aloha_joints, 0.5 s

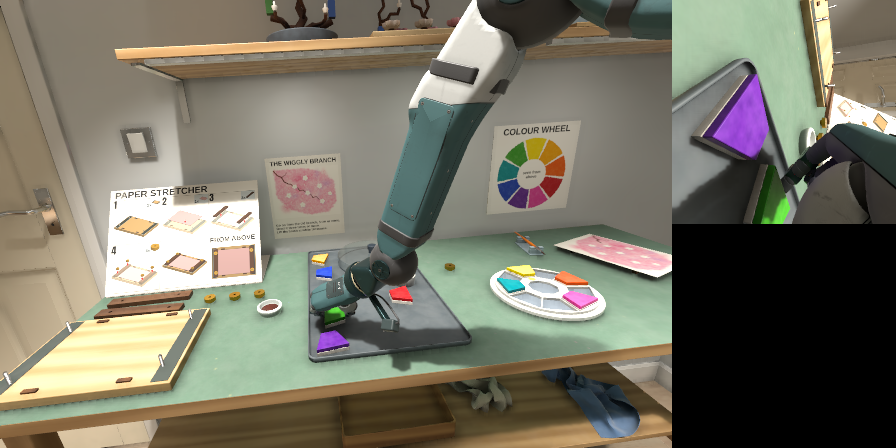R joints -13 68 92 -32 -52, 692 125 22, 49 -38 -79, 62 79 0, 25, tips 15 18 124, 15 74 125, 7 43 67. Torso joints 744. Base. Camera 212 423 406, 79 -53 -31, -57 -82 -6
[-0.223, 1.194, 1.609, -0.554, -0.913, 0.27, 0.015, 0.018, 0.124, 0.015, 0.074, 0.125, 0.007, 0.043, 0.067, 0.744, 0.000, 0.000, 0.000]

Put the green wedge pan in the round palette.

[-0.173, 1.031, 1.762, -0.535, -0.906, 0.11, 0.016, 0.023, 0.123, 0.016, 0.068, 0.124, 0.007, 0.043, 0.067, 0.744, 0.000, 0.000, 0.000]
